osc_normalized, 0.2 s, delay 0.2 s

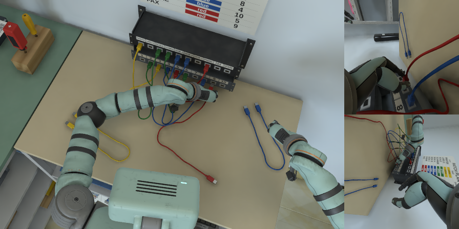R 529 -265 245, 63 -24 -74, 35 94 0, 14, tips 13 21 104, 13 58 105, 5 36 62. L 660 -14 104, 70 -1 -71, 1 100 -1, 5, tips 13 -26 104, 13 -50 105, 5 -38 53. Base. Camera 20 -52 1219, 41 11 -91, 33 -94 3

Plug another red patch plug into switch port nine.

[0.000, 0.000, 0.000, 0.000, 0.000, 0.000, 0.66, 0.000, 0.000, 0.000, 0.000, 0.000, 0.000, 0.000, 0.000, 0.000, 0.002, 0.004, -0.004, 0.000, 0.000, 0.000, 1.00, 0.000, 0.000, 0.000, 0.000, 0.000, 0.000, 0.000, 0.000, 0.000, 0.000, 0.000, 0.000]
